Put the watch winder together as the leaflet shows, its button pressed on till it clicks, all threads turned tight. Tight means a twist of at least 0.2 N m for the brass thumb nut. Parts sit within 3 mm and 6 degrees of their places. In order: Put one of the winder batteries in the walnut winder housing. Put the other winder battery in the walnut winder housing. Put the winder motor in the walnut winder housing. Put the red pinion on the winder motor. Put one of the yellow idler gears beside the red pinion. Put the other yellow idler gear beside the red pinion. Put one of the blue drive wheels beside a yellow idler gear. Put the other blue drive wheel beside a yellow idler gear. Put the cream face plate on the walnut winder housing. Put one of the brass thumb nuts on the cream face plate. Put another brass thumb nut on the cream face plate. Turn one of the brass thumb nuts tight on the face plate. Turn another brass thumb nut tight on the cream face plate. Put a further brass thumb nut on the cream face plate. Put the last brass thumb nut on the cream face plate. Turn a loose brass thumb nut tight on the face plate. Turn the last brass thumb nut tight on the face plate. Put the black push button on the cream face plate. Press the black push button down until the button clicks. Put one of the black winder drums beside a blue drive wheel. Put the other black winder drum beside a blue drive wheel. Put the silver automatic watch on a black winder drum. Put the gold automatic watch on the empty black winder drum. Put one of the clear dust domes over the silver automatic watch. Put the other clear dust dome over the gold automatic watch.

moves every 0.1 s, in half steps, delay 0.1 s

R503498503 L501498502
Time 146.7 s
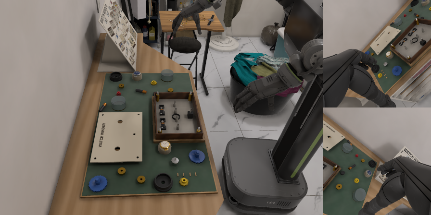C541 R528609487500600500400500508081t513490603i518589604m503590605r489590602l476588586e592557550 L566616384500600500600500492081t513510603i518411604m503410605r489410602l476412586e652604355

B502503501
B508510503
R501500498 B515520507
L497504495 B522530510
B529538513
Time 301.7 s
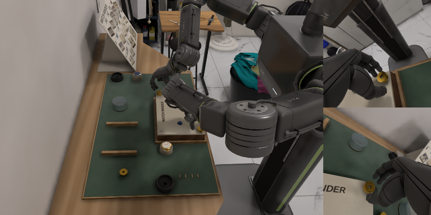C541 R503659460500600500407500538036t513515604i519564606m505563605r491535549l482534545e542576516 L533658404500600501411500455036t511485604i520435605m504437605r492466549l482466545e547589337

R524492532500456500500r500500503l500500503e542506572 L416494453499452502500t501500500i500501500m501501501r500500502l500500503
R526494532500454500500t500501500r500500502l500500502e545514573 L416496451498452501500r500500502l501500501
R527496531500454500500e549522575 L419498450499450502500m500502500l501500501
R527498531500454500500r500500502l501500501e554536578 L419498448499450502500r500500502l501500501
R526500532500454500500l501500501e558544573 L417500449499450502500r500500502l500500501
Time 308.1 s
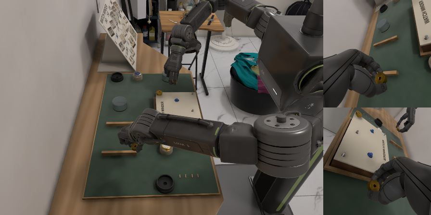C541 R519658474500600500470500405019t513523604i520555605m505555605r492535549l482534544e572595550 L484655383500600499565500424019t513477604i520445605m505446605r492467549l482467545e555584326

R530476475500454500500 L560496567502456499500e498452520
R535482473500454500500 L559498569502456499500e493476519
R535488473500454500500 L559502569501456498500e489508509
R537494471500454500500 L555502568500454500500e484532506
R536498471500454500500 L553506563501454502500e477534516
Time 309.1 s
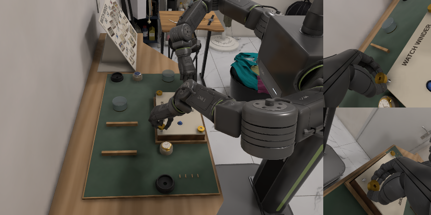C541 R533656463499600500536500407019t513523604i520555605m505555605r492535549l482534544e561594543 L503658406500600500595500469019t513477604i520445605m505446605r492467549l482467545e550584333

R527520479500458500500
R518516487500470500500
hold
hold
hold
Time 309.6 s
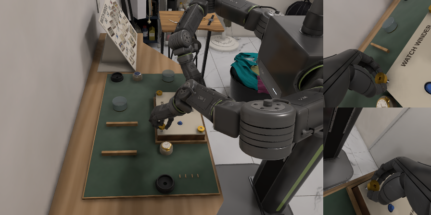C541 R536659460500600500554500416019t513523604i520555605m505555605r492535549l482534544e557595540 L503659406500600500595500469019t513477604i520445605m505446605r492467549l482467545e550584333

hold
Rt499507499r500501499
R502500499 L502500499t499493498i500504499m500504498r500499499l500499499
R504502499 L502502499
R504506499 L502506499
R504508501 L502508501
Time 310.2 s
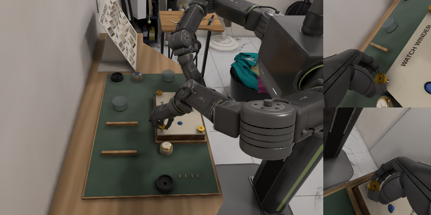C541 R536659460500600500554500416019t512523605i520555605m505555605r492536548l482534544e556595540 L503659406500600500595500469019t512477604i520446605m505447605r492466549l482466544e550585333

R502510501 L502510501t501493499r500499499l500499500
R502510501 L502512501
R502512499 L502512499
R502510499t501507498 L502512499499500502500
hold
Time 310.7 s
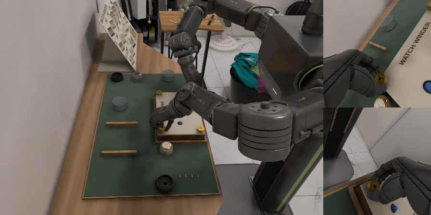C541 R536661460500600500554500416019t512523605i520555605m505555605r492536548l482534544e556596540 L503661406500600500595500469019t512477604i520446605m505447605r492465548l482465544e549586333

R502502501
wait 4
R500500500
hold
hold
R502502501t501505499i500498500 Lt501494499i500502500m500503499
Rt500502500i500499500m500499500 Lt500498500i500501500m500501500
Rt500499500i500501500m500501500 Lt500501500i500499500m500499500
Rt500499500m500501500 Lt500501500m500499500
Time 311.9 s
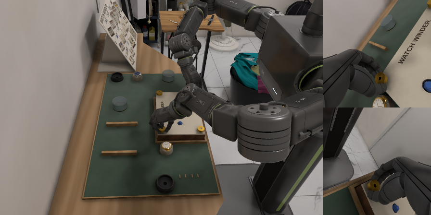C541 R536662460499600500554500416021t512523605i520556605m505556605r492536548l482534544e556597540 L503662406500600500595500469020t512478605i520445605m505446605r492465548l482465544e549587333

Rt500498500i500502500m500502500 Lt500502500i500498500m500498500
Rt500497500i500502500m500502500 Lt500503500i500497500m500497500
Rt500495500i500505500m500505500r500500501l500500501 Lt500505500i500495500m500494500r500500501l500500501
Rt500495500r500499504 Li500495500m500494500r500500503l500501503
Rl500499505 Lr500501503
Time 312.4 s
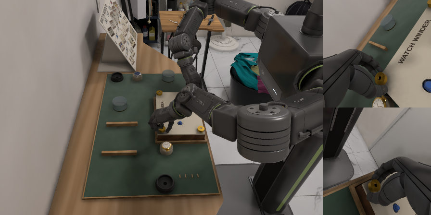C541 R536662460500600500554500416030t512518605i520561605m505561605r492535550l482534544e556597540 L503662406500600500595500469030t512483605i520440605m505440605r492465549l482465545e549587333

Rr500498505 Lr500503503l501502504
Rl500500503 L498500499r500502503
Rl500500501 L483502493
Rr500500501l500500501 L466504488l500500502
Rr500500501 L453504491r500500501
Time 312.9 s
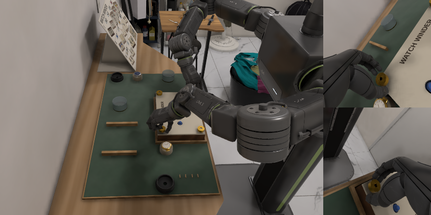C541 R536662460500600500554500416033t512516605i520562605m505562605r492533554l482533549e556597540 L501663405500600500595500469034t512485605i520438605m505438605r492467553l482467549e549587333

R505498497 L448502500r500500501
R521502493l501499501 L454500522t501496499r500500501e477498537
R539506486e499496498 L470500539t503495499
R548506477 L499498546t503496500r500499501
R543502465 L528498541
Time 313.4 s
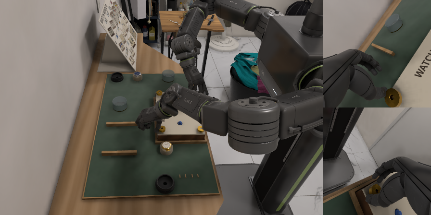C541 R540663459499600500554500416037t512513605i520562605m505562605r492533555l482533550e556596540 L493663410500600500595500469031t512482604i520438605m505438605r492467555l482467550e545587340

R527500451t501504500 L547498518t502500500
R503500445t500507499 L552500494t500501500
R477498458t498508499 L539500472t499502500
R456498479t495506499 L522502460
R454500509t494502500 L500500456t496505501
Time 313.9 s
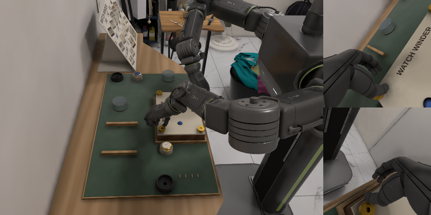C541 R541663451500600500553500415028t516522604i520562605m505562605r492533555l482533550e550596534 L501663410499600500595501469030t518480604i520438605m505438605r492466555l482467550e547588337

R461500533t494498500e509502511 L483500460t493505500e514494481
R483502543t496494501e522500523 L464500473t490501500e502492499
R504502545t499490501 L452500492t491496499
R525502534t502489502 L457498521500500500500t495493499
R540500522t506491502 L471498542t499495500
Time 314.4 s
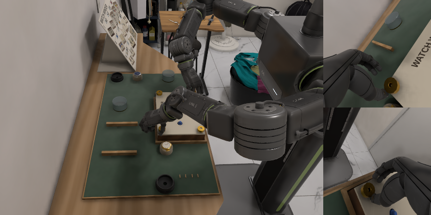C541 R537663456499600500554500416030t505519603i520562605m505562605r492533555l482533550e553596537 L495664405500600500595500469036t509486604i520438605m505438605r492466555l482467550e548587335

R546498499t509496501 L501496546t503497500
R543498475t509501501 L528496541t506497500
R525498455t508506500 L547498518t505500500
R503498447t504509500 L552500492e508500486
R476498460t500511499 L540500470t502504501e516498473
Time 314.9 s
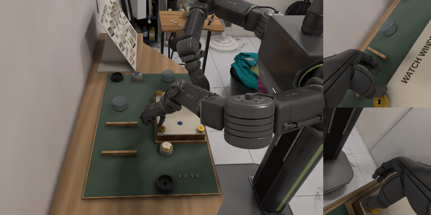C541 R543663453500600500553500415040t519510605i520562605m505562605r492533555l482533550e553596537 L498663412500600500595500469029t515480604i520438605m505438605r492466555l482467550e545587340

R458498480t496510499 L524500459t499505501e519498470
R454500509t494505499 L500502456t497505501e518498472
R462502531t492499500 L482502461t494504500
R481502543t492494501 L464500475t492501500
R504502545t495488502e526498524 L452498494t493497499
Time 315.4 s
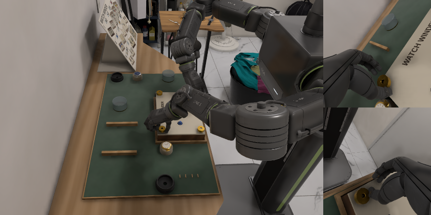C541 R536663453499600500554500416021t511529602i520562605m505562605r492533555l482533550e552597536 L499663404500600500595500470039t514490605i520438605m505438605r492466555l482467550e548587334

R522502538t499485503 L457498521t496494499
R539502524t504485503 L471496542
R548500501t509491502 L501496546t502497500
R544500477t511498501 L528496539t503498500
R525500457t509504500 L547500518e499496502
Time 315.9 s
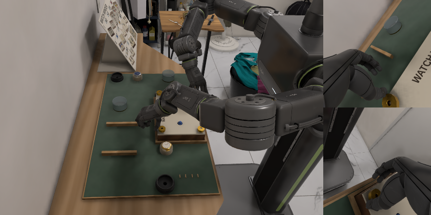C541 R542663457499600500554500416044t511506605i520562605m505562605r492533555l482533550e556596539 L494663412500600500595500469032t510482604i520438605m505438605r492466555l482467550e544587340

R503498447t506508500 L552500494t503501501
R477498458t501511500 L541502472t503505501
R458498480t497511499 L524502459t500507501
R452500507t494507499e493498494 L501500454t497507501
R460500530t492501500 L481500459
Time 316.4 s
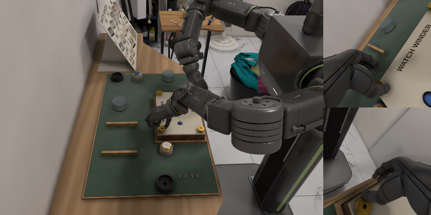C541 R539663451500600500553500415025t522525603i520562605m505562605r492533555l482533550e550597534 L501663408500600500595500469035t518485605i520438605m505438605r492466555l482467550e547587336

R481502544t490494501 L462500474t493502500
R501504546t490487503 L453500497t493497499
R522504540t494481504 L458498523t496496499
R538504528t500478504 L473498544t499496499
R546502505t506480503 L501496548t502497500
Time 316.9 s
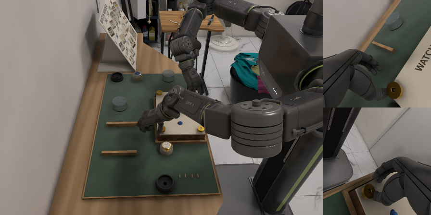C541 R538663457499600500554500416032t500517603i520562605m505562605r492533555l482533550e555597539 L493663407500600500595500469035t510486604i520438605m505438605r492466555l482467550e546587338

R545500480t512489502 L528496541
R527498458t514499501 L547498518e498500506
R505498447t512508501e461496462 L552500492t502501500e511494484
R479498458t507515501 L540500470
R459498478t499518500 L525500457t499505501
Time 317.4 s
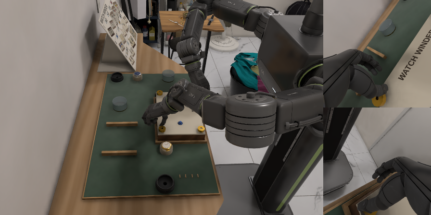C541 R543663452500600500553500415048t525502604i520562605m505562605r492533555l482533550e552596536 L500663411500600500595500469029t515480604i520438605m505438605r492466555l482467550e546586339

R453500505t492518500 L501500454t497506501
R459500528t485512500 L481500459
R476502539t482503501 L460502474t493502500
R496504543t485492502 L450502494t493497499
R517504536t486483504 L454500522t496495499
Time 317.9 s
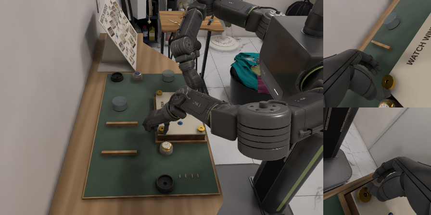C541 R537663455500600500553500415011t518538599i520562605m505562605r492533555l482533550e553597537 L496663404500600500595500470037t511488605i520438605m505438605r492466555l482467550e548587335

R532504526t487475505 L471498544t499496499
R538502505t489469506e508494507 L499496548t502498500e479498538
R536504483t493465506 L525498543
R519506464t497465504 L544500521
R498506456t501468502 L549500497t503502500
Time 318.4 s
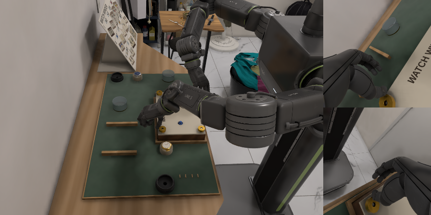C541 R544662454499600500554501416028t507521603i520562605m505562605r492533555l482533550e554596538 L496663412500600500595500469028t511479604i520438605m505438605r492466555l482467550e544586341

R472506467t502473500 L540502476t502505501
R454504487t500478499 L524502461t500509501
R450504515t497482498 L502502457t496510501
R458504536 L483502460t492509501
R482504547t501486498 L464500475e503494497
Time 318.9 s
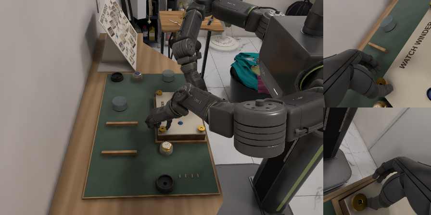C541 R537663452499600500554500416049t509500604i520562605m505562605r492533555l482533550e551597535 L500663406500600500595500470041t519491605i520438605m505438605r492466555l482467550e548587335

R506500543t503507500 L454498493t490496500e491494516
R527498531t503517501e526494524 L458498517t493491499e480496534
R537498515t503517501 L471498537t498490499
R542500493t501511500 L500498544t502494500
R539500474t501507500 L526498539t504497500
